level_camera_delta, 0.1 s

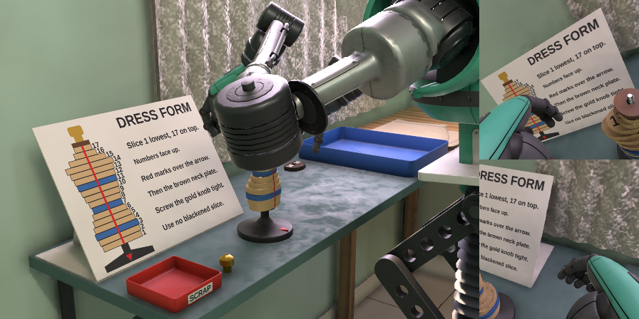R 124 338 1318, -31 86 -41, -79 0 61, 84, tips 15 -2 124, 21 96 125, 4 98 125, -12 99 122, -27 95 107. L -11 251 1100, 5 100 6, 90 -2 -43, 71, tips 15 -6 124, 23 -92 125, 6 -91 125, -10 -40 66, -21 -39 60. Camera 496, -1 27 96, 100 2 0

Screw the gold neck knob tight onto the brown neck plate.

R496488484485500511498t500499500i500499500m500497500r500498500l500501499 L491518484498475501478t500486500i500511500m500512500r500500500l500500500
